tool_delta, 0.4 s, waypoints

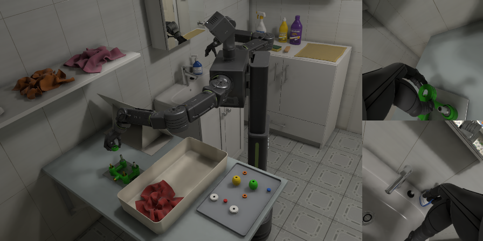R 124 831 2038, 0 100 0, -74 0 68, 81, tips 13 -10 103, 18 89 104, 3 90 105, -11 90 102, -24 88 86. L -440 901 1168, 0 100 0, 97 0 24, 31, tips 13 -17 104, 20 -61 105, 6 -60 105, -8 -36 48, -18 -35 43. Base. Camera 1038, -6 55 83, 99 11 0

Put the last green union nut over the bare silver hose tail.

R500500500500500500500t500500500 L492518534500500482485t501490498i499504499m500504499r500501501l500500500 B500500500
